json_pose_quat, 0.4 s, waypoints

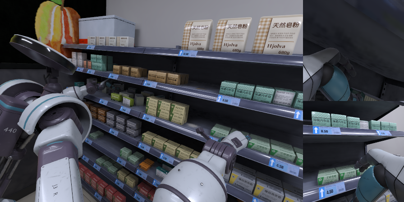R 530 -727 1165, 73 26 -63, 63 -60 49, 119, tips 21 -14 152, 30 130 154, 6 130 154. L 809 257 1242, 51 -83 -20, -74 -31 -60, 51, tips 22 -22 153, 29 -93 154, 6 -93 155. Base. Camera -184 -778 1501, 80 54 -26, 57 -81 10
{"right": {"position": [0.530, -0.727, 1.165], "rotation": [0.073, 0.788, 0.440, 0.424], "gripper": 0.119, "thumb": [0.021, -0.014, 0.152], "index": [0.030, 0.130, 0.154], "middle": [0.006, 0.130, 0.154]}, "left": {"position": [0.809, 0.257, 1.242], "rotation": [0.113, 0.519, -0.577, 0.620], "gripper": 0.051, "thumb": [0.022, -0.022, 0.153], "index": [0.029, -0.093, 0.154], "middle": [0.006, -0.093, 0.155]}, "base": [0.000, 0.000, 0.000]}

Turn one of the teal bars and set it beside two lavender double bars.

{"right": {"middle": [0.006, 0.130, 0.155]}, "left": {"position": [0.816, 0.260, 1.242], "rotation": [0.109, 0.515, -0.578, 0.624], "gripper": 0.052, "thumb": [0.022, -0.020, 0.153], "index": [0.029, -0.095, 0.154], "middle": [0.006, -0.095, 0.154]}}
